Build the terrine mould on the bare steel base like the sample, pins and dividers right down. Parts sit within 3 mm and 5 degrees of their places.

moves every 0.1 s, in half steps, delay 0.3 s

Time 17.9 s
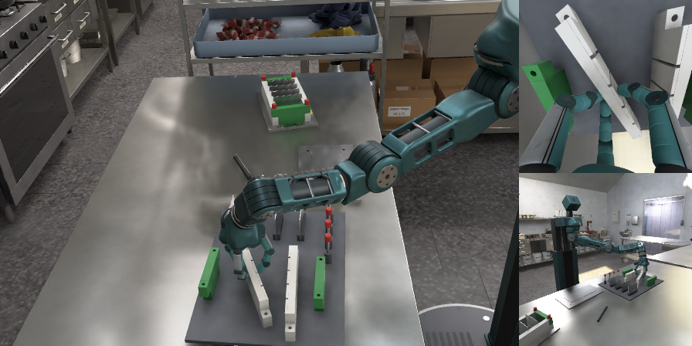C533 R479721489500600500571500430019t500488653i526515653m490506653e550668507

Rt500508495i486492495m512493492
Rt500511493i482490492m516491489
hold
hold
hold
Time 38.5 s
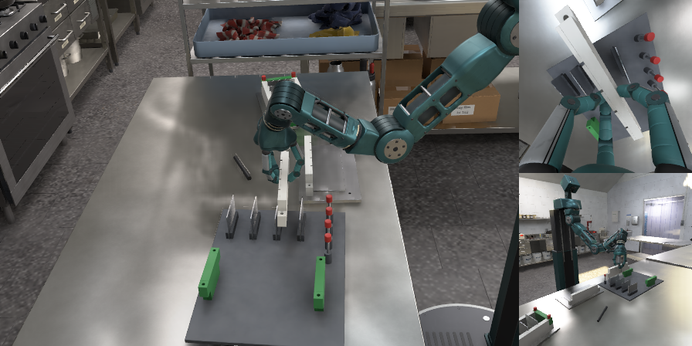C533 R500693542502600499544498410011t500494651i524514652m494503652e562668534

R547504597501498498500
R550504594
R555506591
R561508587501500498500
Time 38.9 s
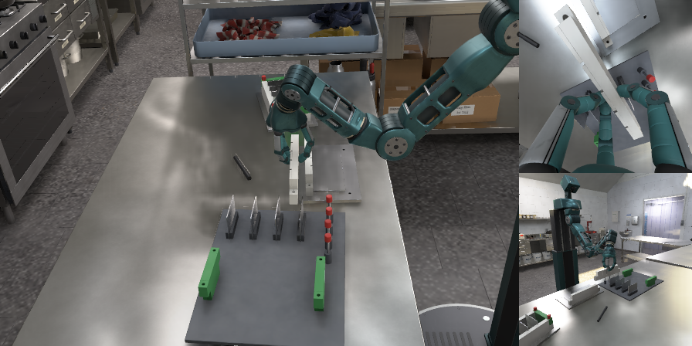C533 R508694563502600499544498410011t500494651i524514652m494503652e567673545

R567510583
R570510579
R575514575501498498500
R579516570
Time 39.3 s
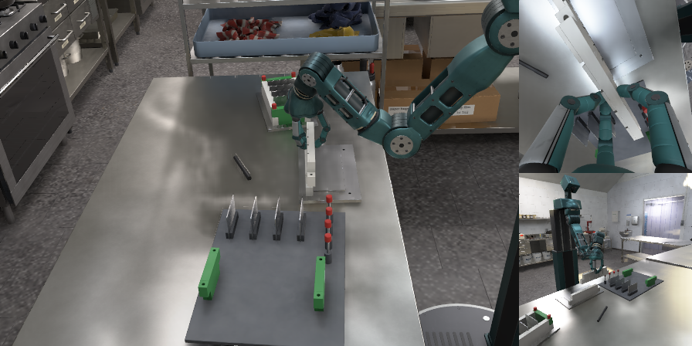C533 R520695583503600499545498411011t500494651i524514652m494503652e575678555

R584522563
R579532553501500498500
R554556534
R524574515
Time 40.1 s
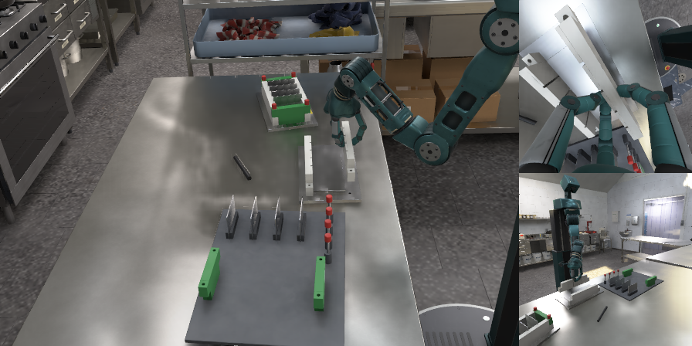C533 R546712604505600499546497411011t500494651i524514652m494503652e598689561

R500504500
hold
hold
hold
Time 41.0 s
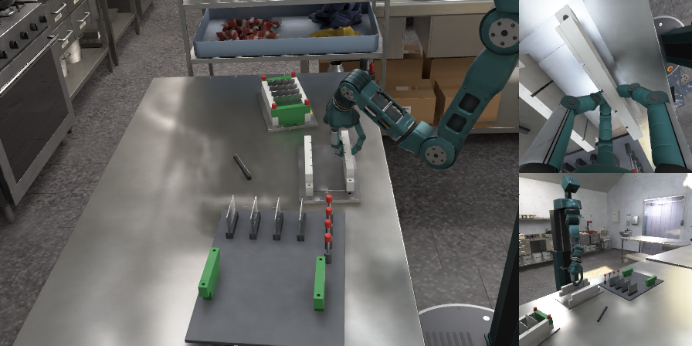C533 R546718604504600500546498411011t500494651i524514652m494503652e601690558

R500510500
R500506500
hold
hold
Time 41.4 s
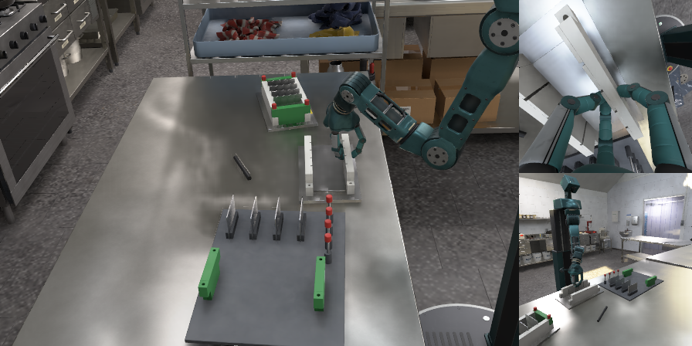C533 R546720604505600499546497411011t500494651i524514652m494503652e602690558

Rt500512493i481489491m516491488
R500500500t500497498i490494496m501499496
Rt500483500i500500499m484509500
Rt500477501i504502500m478513501
Rt500476502i504503501m477513502
Rt500487501i504503501m487508501
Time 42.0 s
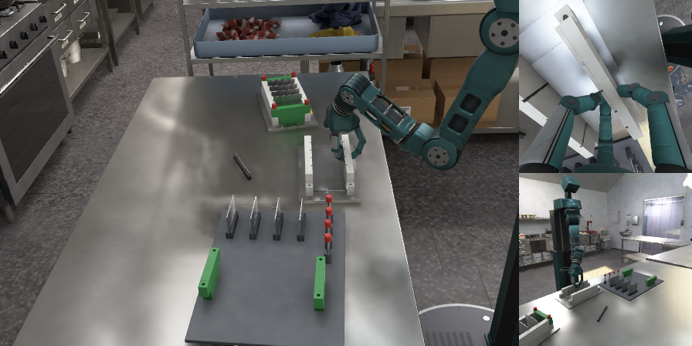C533 R546721604505600499546497411012t500493651i524514652m494504651e602691558

Rt500496501i502501501m496502501
Rt500501500
hold
Ri499500500
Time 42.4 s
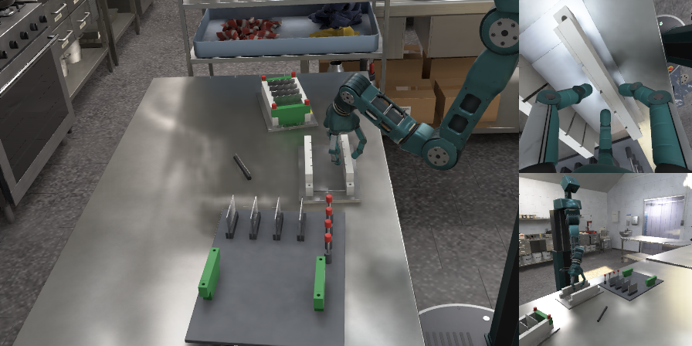C533 R546721604505600499546497411049t500467652i528516652m471517652e602691558

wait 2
R501480498t500499500i501500500
R501456498
R494432494500498500500
R485422482499494502500
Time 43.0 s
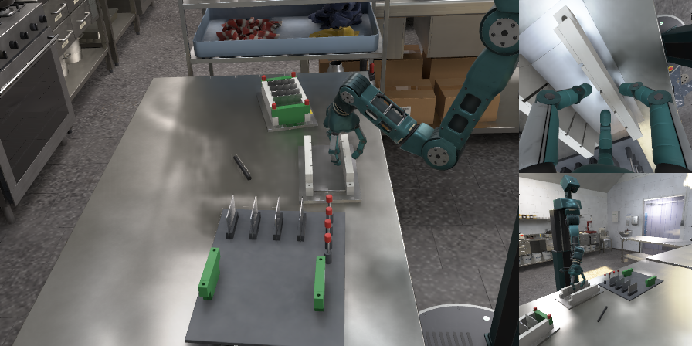C533 R546721604505600499546497411048t500468652i528516653m472516653e602691558

R465432456499488504500
R448452431496484505500
R440464418495482507500
R439468415495480507500
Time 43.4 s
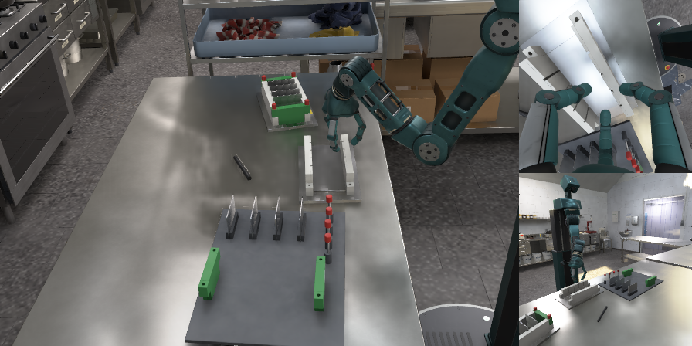C533 R544706601503600499548497413049t500467652i529517653m472516653e597688560

R436470416495480507500
R436472416494480506500
R438474417494480506500
R436474416493480508500
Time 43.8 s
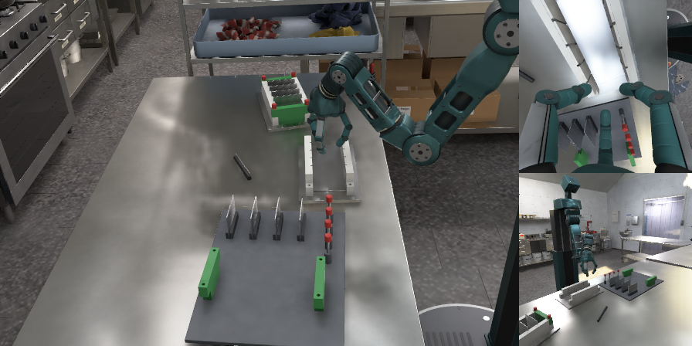C533 R531699584499600497560498420050t500467652i529517653m472516653e589686557

R438476417493480508500
R436476416494480506500
R438476417494480506500
R436476416494478506500
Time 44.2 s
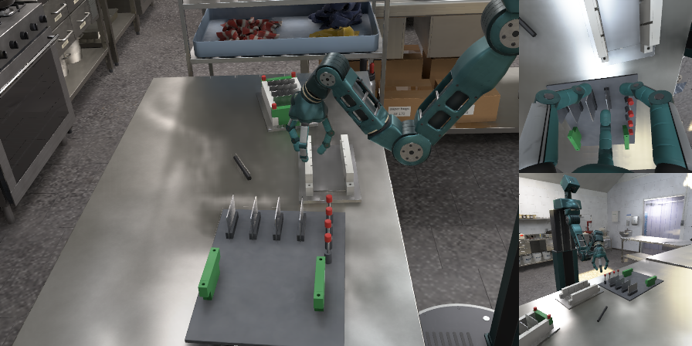C533 R517693566495600492571498430050t500467652i529517653m472516653e580682552

R436476416493480508500
R436476416492480506500
R436478416492480506500
R436478416492480506500
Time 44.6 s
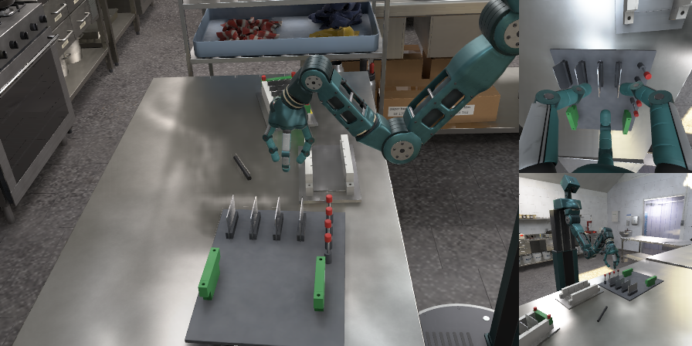C533 R503688548493599487581498442050t500467652i529517653m472516653e571676546

R436480416492480506500
R436480416492480506500
R436480416492480506500
R436480416492480506500
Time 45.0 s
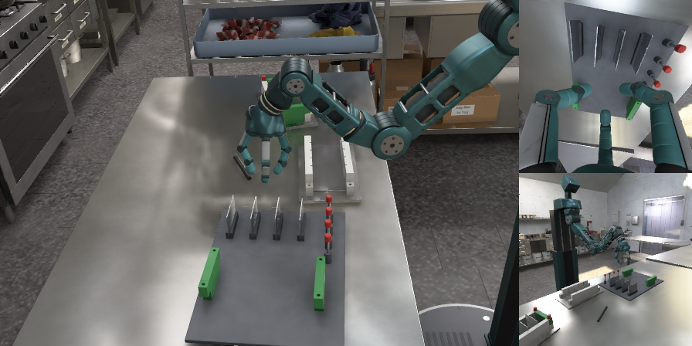C533 R490683530492598480589498455050t500467652i529517653m472516653e563669539

R434480416492480506500
R433482417492480506500
R437484421492480506500
R441486426492482504500
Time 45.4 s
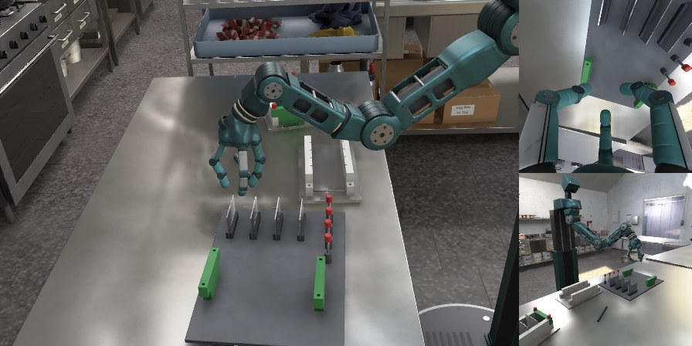C533 R476679512493596474595498468050t500467652i529517653m472516653e554658533

R455490442492486504500
R469496462495490502500
R485500482
hold
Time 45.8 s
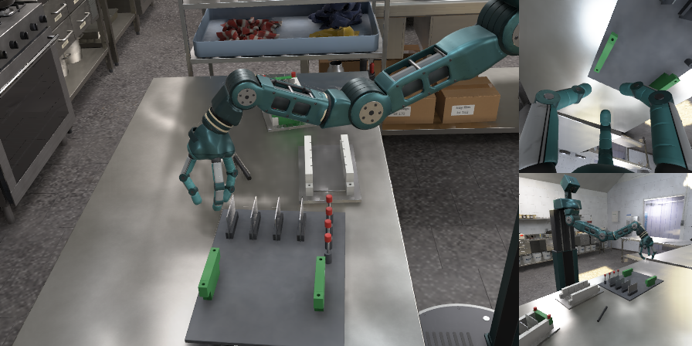C533 R463676495495595468598499482050t500467652i529517653m472516653e546640526

hold
R497500501499500502500
hold
hold
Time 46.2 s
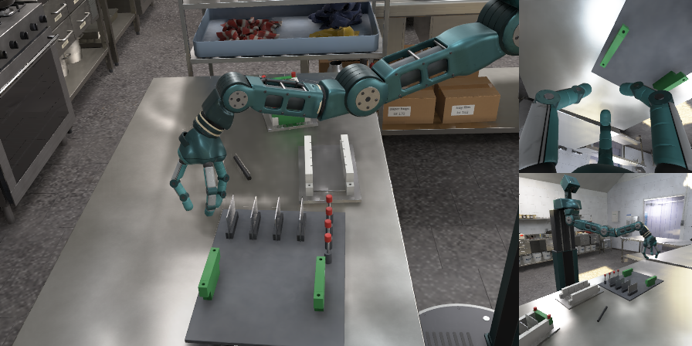C533 R461676492496594466599499485050t500467652i529517653m472516653e544632524

hold
R502508501
R502520501e500520500
R500532500e500534500
R500544500e500544500
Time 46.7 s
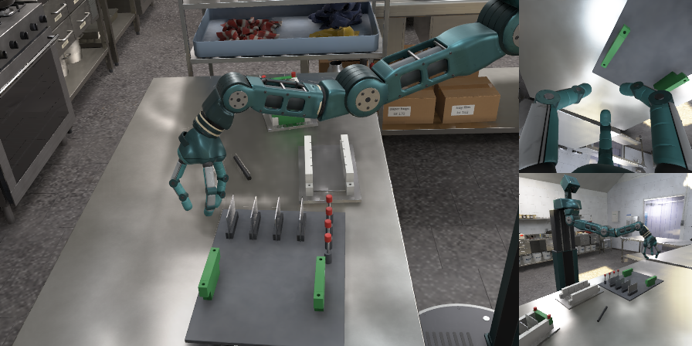C533 R460676492495594466599500486050t500467652i529517653m472516653e544632525

R498552499e500546500
R500552500e500546500
R500546500e500546500
R500542500e500546500
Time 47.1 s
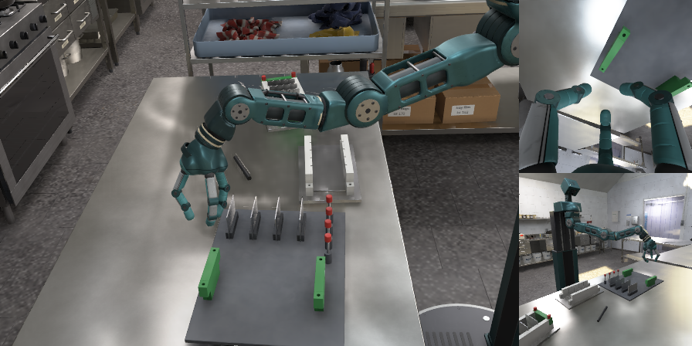C533 R460684492495594466599500485050t500467652i529517653m472516653e544638525

R500544500e500546500
R500546500e500546500
R500546500e500546500
R500546500e500546500
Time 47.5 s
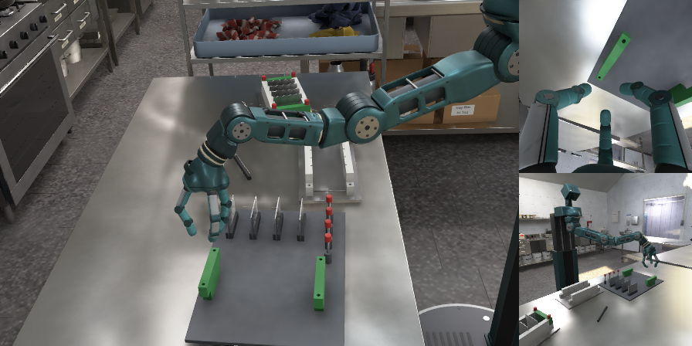C533 R460694492495594466599500485050t500467652i529517653m472516653e544648525

R500544500e500546500
R500544500e500546500
R500542500e500546500
R500536500e500544500
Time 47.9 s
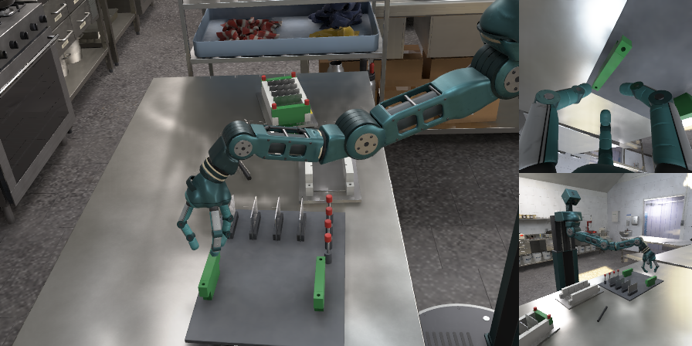C533 R460704492495594466599500485050t500467652i529517653m472516653e544658525

R500524500e500532500
hold
hold
hold
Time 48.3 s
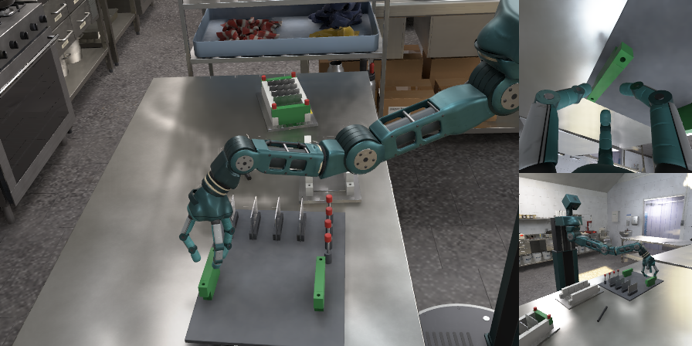C533 R460712492495594466599500485050t500467652i529517653m472516653e544668525

hold
hold
R501522503
R503538503
R503542503
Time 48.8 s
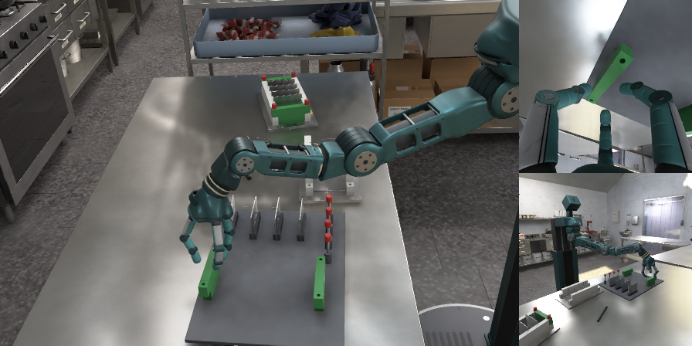C533 R460713492495594466599500485050t500467652i529517653m472516653e544669525

R499532502
R500520500
hold
R500500500
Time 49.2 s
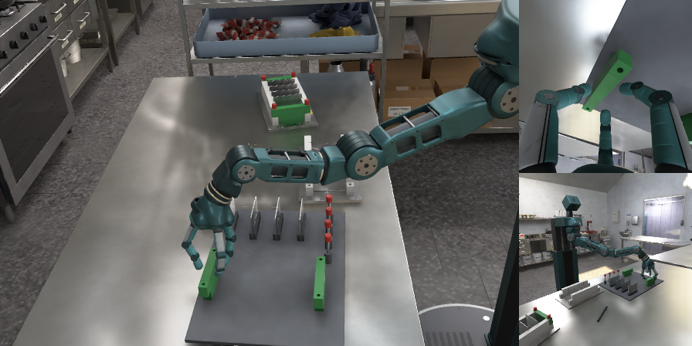C533 R461719492495594466599500486050t500467652i529517653m472516653e545672525

Rt500503500i497498500m503498500
Rt500505500i495497500m505497500
Rt500505500m505497500
Rt500505500i495497500m505497500
Rt500505500i495497500m505497500
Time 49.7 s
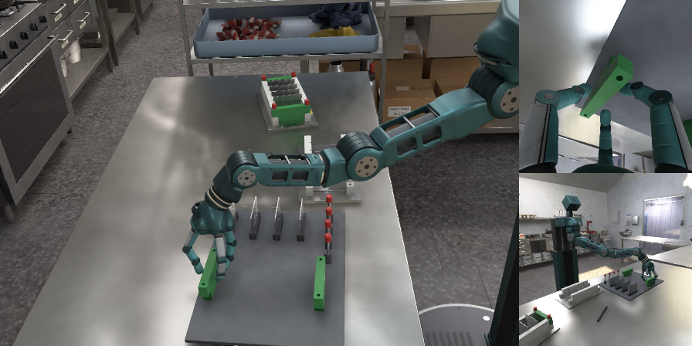C533 R461721492495594466599500486048t500467652i529517653m472516653e545673525

Rt500505500i495497500m505497500
Rt500505500i495497500m505497500
Rt500505500i495497500m505497500
Rt500500499i495497500m503498500
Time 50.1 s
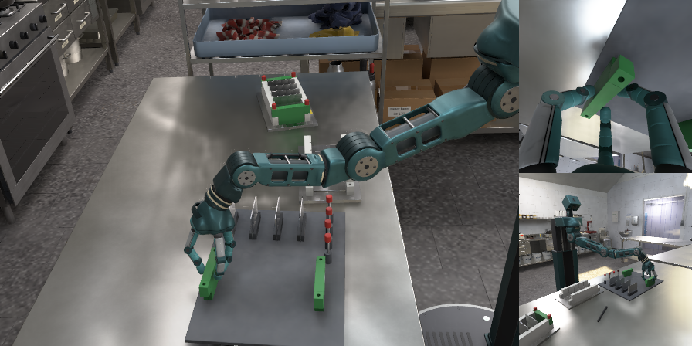C533 R461721492495594466599500485035t500474652i523513653m478513653e545673525

Rt500499499i494497499m501500499
Ri494496499
Ri494496499
Rt500503499i496498498m504498498
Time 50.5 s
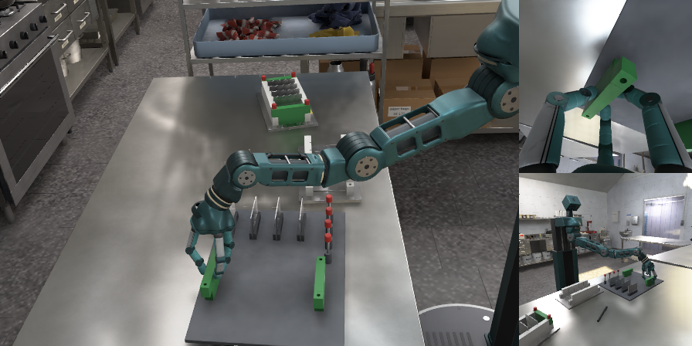C533 R461721492495594466599500485027t500476653i518511653m482510654e545673525

Rt500511496i489494493m512493494
Rt500517493i482490488m519489489
Rt500519491i482489488m518489489
Rt500520491i485491491m513492493
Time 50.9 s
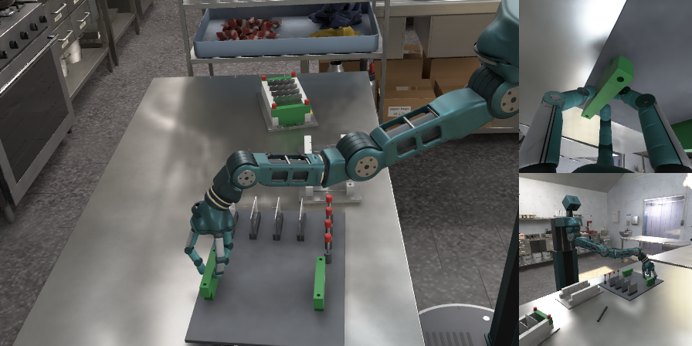C533 R461721492495594466599500485024t500474653i514508653m483510652e545673525

Rt500519491i488492492m510493494
Ri489492493m509493495
Rt500520491i490491492m508493494
Ri490491493m508493495
